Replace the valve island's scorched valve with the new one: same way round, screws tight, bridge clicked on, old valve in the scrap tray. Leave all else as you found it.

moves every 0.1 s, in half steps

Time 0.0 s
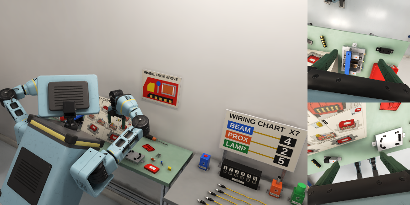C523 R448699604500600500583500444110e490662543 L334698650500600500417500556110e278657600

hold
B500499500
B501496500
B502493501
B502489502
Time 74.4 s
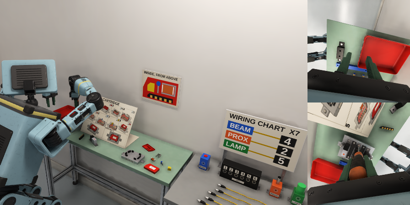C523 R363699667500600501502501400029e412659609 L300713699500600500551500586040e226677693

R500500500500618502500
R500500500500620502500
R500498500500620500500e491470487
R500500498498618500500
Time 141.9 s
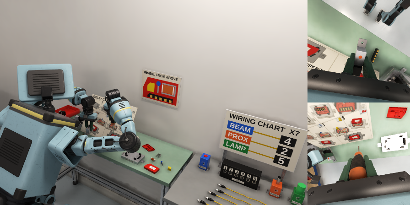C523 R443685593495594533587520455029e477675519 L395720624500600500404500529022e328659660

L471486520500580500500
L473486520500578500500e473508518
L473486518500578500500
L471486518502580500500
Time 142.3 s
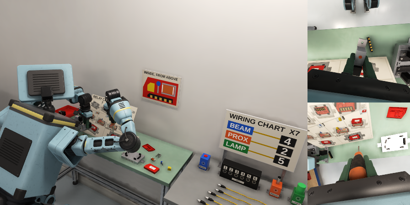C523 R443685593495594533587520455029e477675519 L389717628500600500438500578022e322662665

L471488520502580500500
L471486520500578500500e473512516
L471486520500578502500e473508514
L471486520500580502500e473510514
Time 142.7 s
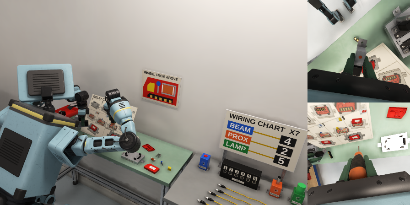C523 R443684593495594533587520455029e477675519 L382715633499600501493499600022e316665669

L473486518500580500500
L471486520500578500500
L473488518500574500500
L475488517500570500500
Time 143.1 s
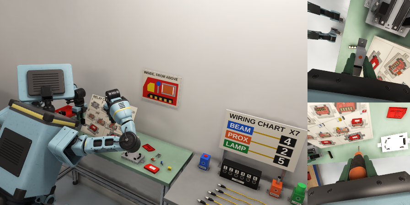C523 R443685593495594533587520455029e477675519 L376712637499600501548499588022e310669672

L481490513500554500500e482506507
L487494509500534500500e486498503
L494496504502518500500
hold
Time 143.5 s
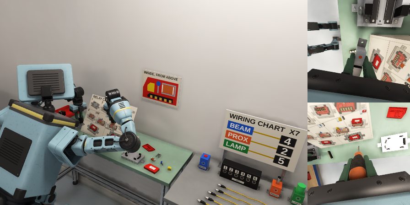C523 R443685593495594533587520455029e477675519 L374711639500600502567499574022e307670673

hold
L500500500
hold
B500504500
B500510500
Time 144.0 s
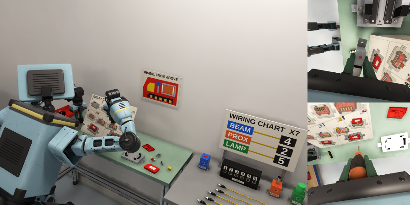C523 R443685594495594533587520455029e477675520 L374711639499600502567499574022e307670673

B500516499
B500522499
B499527499
B499530500
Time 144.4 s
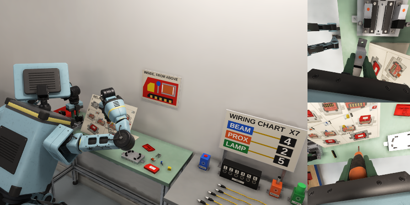C523 R434685599495594533587520455029e469675524 L365711644500600502567499574022e299670678

B500533499
B500535499
B500534499
B499532499
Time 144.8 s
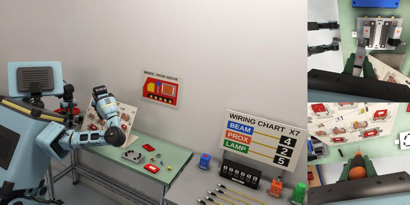C523 R421684606495594533587520455029e456675531 L352711651500600502567499574022e287670685

B499529499
B500525499
B500520500
B500514500
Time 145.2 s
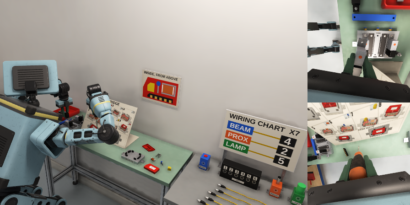C523 R412684611496594533587520455029e446675536 L343711656500600502567499574022e277670691

B500507500
hold
hold
hold
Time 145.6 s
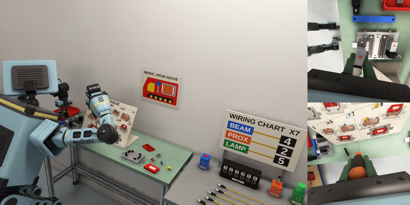C523 R412685611495594533587520455029e445675537 L343711656500600502567499574022e276670692

hold
hold
L507502512500496500500
L516504529500490500500
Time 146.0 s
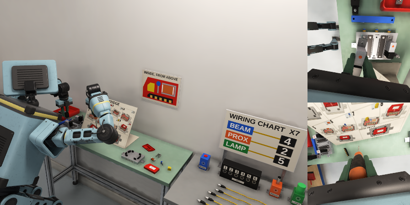C523 R411684611495594533587520455029e445675537 L344711658500600502566499575022e276670692

L527508548500482500500
L534510562500478500500
L534516562500478498500
L531522554500480498500
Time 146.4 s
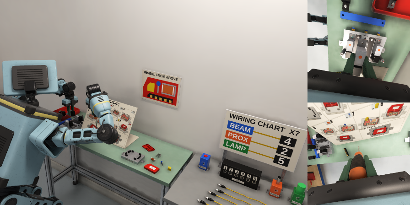C523 R412685611495594533587520455029e445675537 L351714671500600501553499585022e278673692

L518526531500488500500e508512500
L505526510e498506502
L500516500
hold
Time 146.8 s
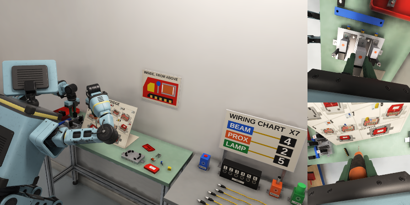C523 R411684611495594533587520455029e445675537 L352718673499600501550499587022e278674692

hold
hold
L500516500
L500534500
L500548500
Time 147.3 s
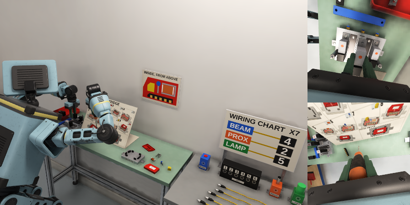C523 R411685611495594533587520455029e445675537 L352722674499600501550499587022e278677693

L500550500
L500540500
L500526500
L500518500
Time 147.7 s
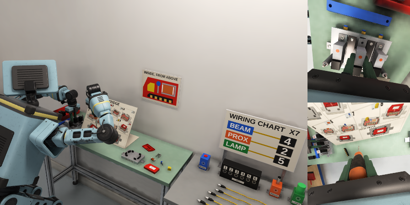C523 R411685611495594533587520455029e445675537 L352731674499600501550499587022e278682693

L498514500
hold
hold
L500502500500500500512
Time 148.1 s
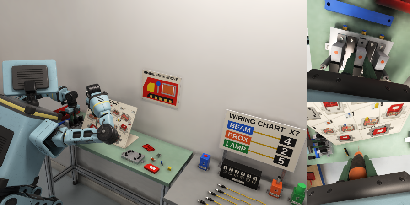C523 R412685611495594533587520455029e445675537 L352732674500600501550499587022e278682694

hold
L500502500
hold
L500498500
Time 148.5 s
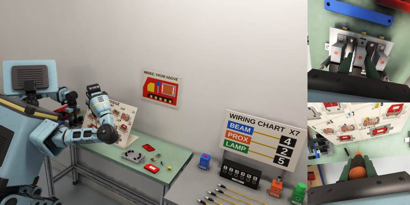C523 R411685611495594533587520455029e445675537 L352733674500600501550499587034e278683694

L500482500
L498464502
L491444512e488466497
L480434527
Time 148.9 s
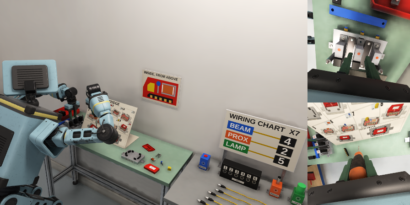C523 R412684611495594533587520455029e445675536 L351724675500600502550499587034e277679693

L461454552
L441484577498500500488
L433500588
L433502588e427504508
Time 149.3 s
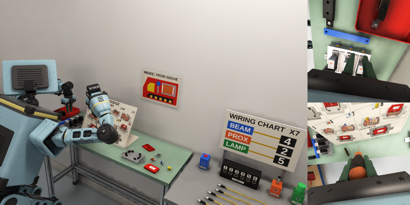C523 R411685611495594533587520455029e445675536 L339720692500600500550500586022e265678696

Re500502502 L433504586
L437504580
L452516561
L468536540500498500500
